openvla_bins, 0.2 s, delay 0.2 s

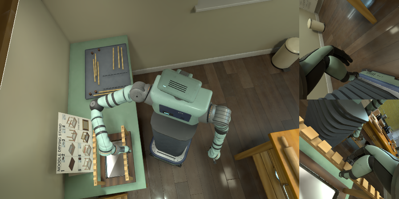R -161 344 1256, -2 47 88, 100 -7 6, 20, tips 13 19 106, 18 51 105, 4 52 105. L 531 450 1678, -33 30 90, -81 39 -43, 30, tips 13 -18 104, 17 -61 105, 3 -60 105. Base. Camera 2300, -6 -41 -91

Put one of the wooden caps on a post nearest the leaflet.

123 116 117 138 134 141 105 128 129 128 128 129 128 128 129 128 128 128 128 128 128 128 94 128 128 128 128 128 128 128 128 128 128 128 128
